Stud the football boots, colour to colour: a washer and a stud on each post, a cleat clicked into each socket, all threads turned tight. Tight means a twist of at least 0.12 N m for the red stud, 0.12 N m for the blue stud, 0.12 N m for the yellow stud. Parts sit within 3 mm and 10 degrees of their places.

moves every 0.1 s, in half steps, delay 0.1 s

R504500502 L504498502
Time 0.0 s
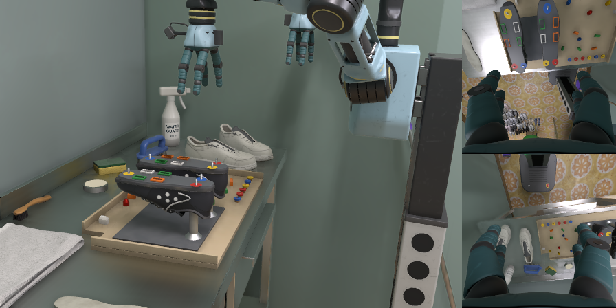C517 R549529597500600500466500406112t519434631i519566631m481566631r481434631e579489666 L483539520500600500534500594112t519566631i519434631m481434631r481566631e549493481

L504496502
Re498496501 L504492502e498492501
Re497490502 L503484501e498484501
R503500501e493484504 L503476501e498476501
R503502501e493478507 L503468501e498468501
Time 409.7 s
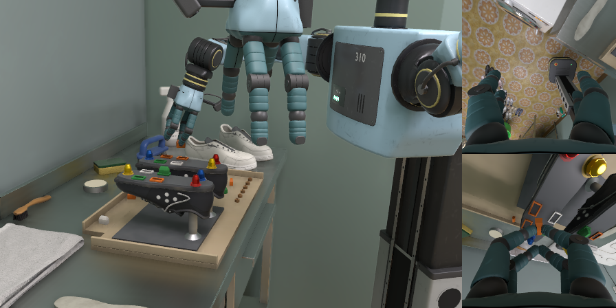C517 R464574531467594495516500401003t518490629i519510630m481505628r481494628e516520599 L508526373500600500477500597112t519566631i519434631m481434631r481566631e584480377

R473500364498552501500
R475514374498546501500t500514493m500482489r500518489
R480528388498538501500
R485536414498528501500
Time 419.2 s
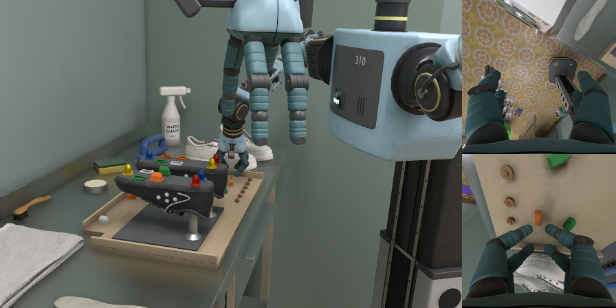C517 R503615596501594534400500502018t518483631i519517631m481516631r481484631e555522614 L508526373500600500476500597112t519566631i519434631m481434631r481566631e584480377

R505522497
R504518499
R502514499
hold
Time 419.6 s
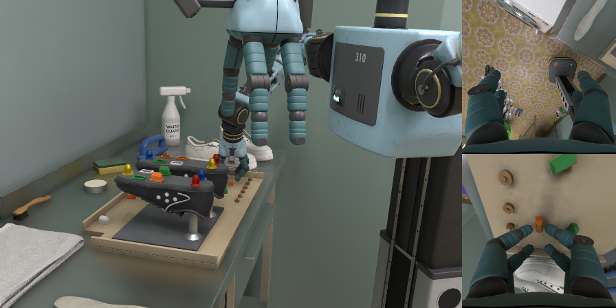C517 R503619595501594534400500502018t518483631i519517631m481516631r481484631e552523614 L508526373500600500477500597112t519566631i519434631m481434631r481566631e584480377

hold
hold
R503500501
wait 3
Rt500504500i500496500m500495500r500504500
hold
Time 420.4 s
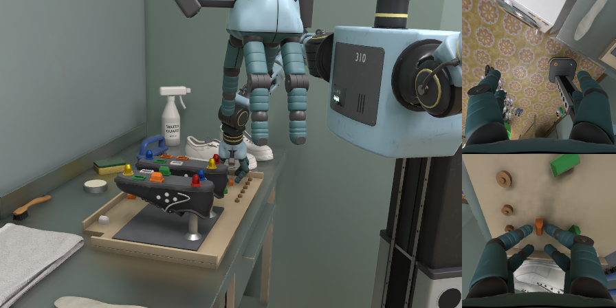C517 R503619595501594534400500502018t518483631i519517631m481516631r481484631e552523614 L508526373500600500477500597112t519566631i519434631m481434631r481566631e584480377

R503498501501500502500t500504500i500496500
Rt500504500i500496500m500497500r500503500
Rt500507498i500489496m500489496r500511496
Rt500516492i500475487m500475486r500525487
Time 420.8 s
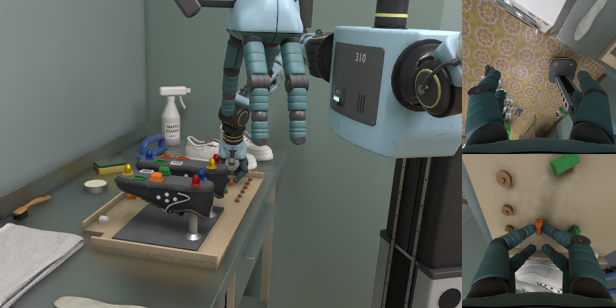C517 R503619595500594534400500502008t518488631i519512631m481511631r481488631e552523614 L508526373500600500477500597112t519566631i519434631m481434631r481566631e584480377

Rt500521488i500468479m500469479r500531480
Rt500518490i500473483m500477485r500523485
R500490500t500516492i500474485m500478487r500521487
R501478497i500475486
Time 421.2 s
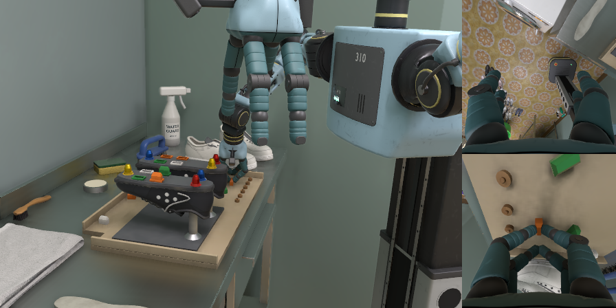C517 R503619595500594534400499502003t518491629i519510630m481505628r481495628e552523614 L508526373500600500477500597112t519566631i519434631m481434631r481566631e584480377

R493462486500492500500t500515493m500479488r500520488
R481448469500482500500i500476486
R466436446500464500500
R453428428500448500500t500514493i500477487m500481488r500519489
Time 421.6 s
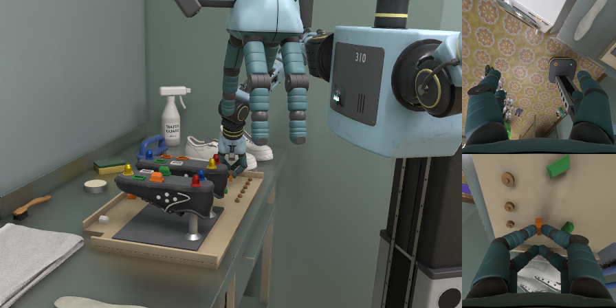C517 R501613592498594534400499496003t518490629i519510630m481505629r481495628e554522614 L508526373500600500477500597112t519566631i519434631m481434631r481566631e584480377

R444426414502434499500t500514494i500478488m500481489r500518490
R440424408502424499500t500513494m500482489
R438424405500418500500r500517490
R438426405500416500500
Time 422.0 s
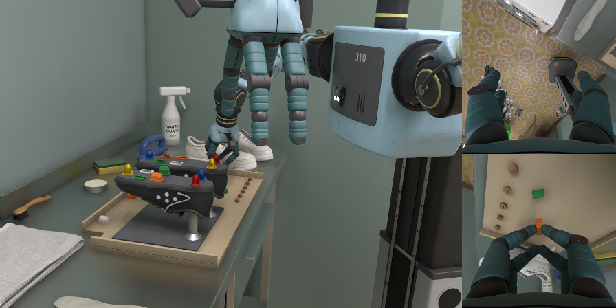C517 R491600578486594531409500459003t518490630i519510630m481505629r481494628e547523613 L508526373500600500477500597112t519566631i519434631m481434631r481566631e584480377

R439426403500416500500i500479489m500483490r500517491
R440428401500418500500t500512494r500516491
R441432400500420500500i500480490m500484491
R441436400498424501500
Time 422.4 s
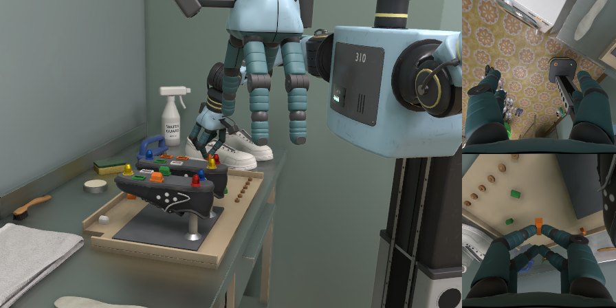C517 R480588562474594522438501421003t518490630i519510630m481505629r481494629e537523611 L508526373500600500477500597112t519566631i519434631m481434631r481566631e584480377

R445448405498434501500
R450462413498446501500e430494468
R460482430499464503500e438494469
R471498450499478503500e450494473
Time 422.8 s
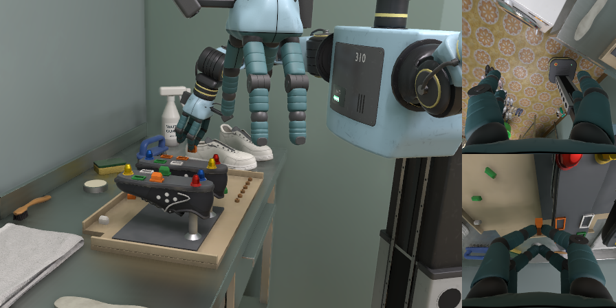C517 R470580546468594510471500404003t518490629i519510630m481505629r481494629e525523606 L508526373500600500477500597112t519566631i519434631m481434631r481566631e584479377

R484504470
hold
Ri500479489m500483491
hold
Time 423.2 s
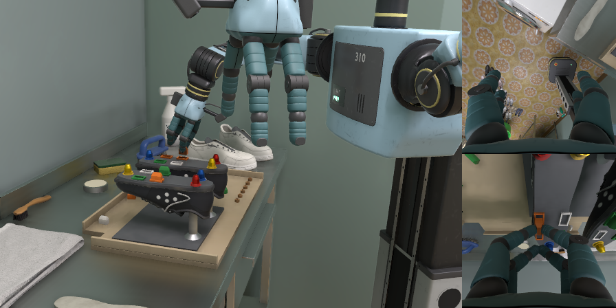C517 R467580540466594508478500403003t518490629i519510630m481505629r481494629e522523604 L508526372500600500477500597112t519566631i519434631m481434631r481566631e584480377

hold
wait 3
R502500503
hold
hold
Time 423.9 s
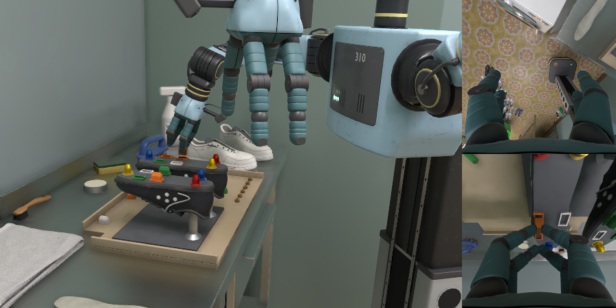C517 R467581541466594508477500403003t518490629i519510630m481505629r481494629e522523604 L508526373500600500477500597112t519566631i519434631m481434631r481566631e584480377

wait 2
R501504502
R500510500
R500512500
R501512502
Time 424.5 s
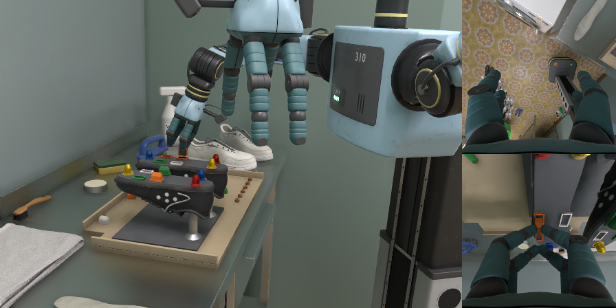C517 R467582541466594508477500403003t518490629i519510630m481505629r481494629e522523604 L508526373500600500477500597112t519566631i519434631m481434631r481566631e584480377

R503510501
R503508501
R503506501499500498500
hold
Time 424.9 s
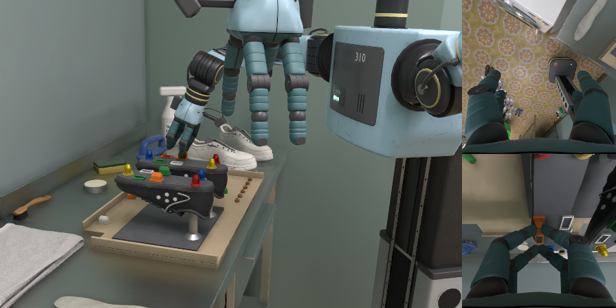C517 R467584541466594508477500403003t518490629i519510630m481505629r481494629e522523603 L508526373500600500477500597112t519566631i519434631m481434631r481566631e584480377

hold
hold
R503504501t500520490i500468479m500473481r500527482
R503510501t500527483i500459467m500464469r500536470
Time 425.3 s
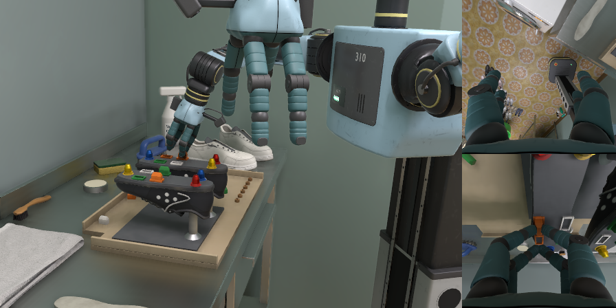C517 R467584541467594507477500403003t518490629i519510630m481505629r481495629e522523604 L508526373500600500477500597112t519566631i519434631m481434631r481566631e584480377

R503516501t500528482i500459465m500464467r500536468
R501522502m500463467r500536468
R501526502
R501530502t501528481i500460466
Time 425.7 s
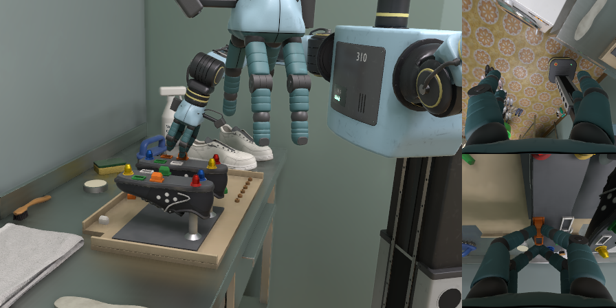C517 R467584540467594507477499403002t518491629i519509629m481504629r481495628e521524603 L508526372500600500477500597112t519566631i519434631m481434631r481566631e584479377

hold
hold
R502528503
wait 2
R502518503t501524487i500465475m500468475r500531476
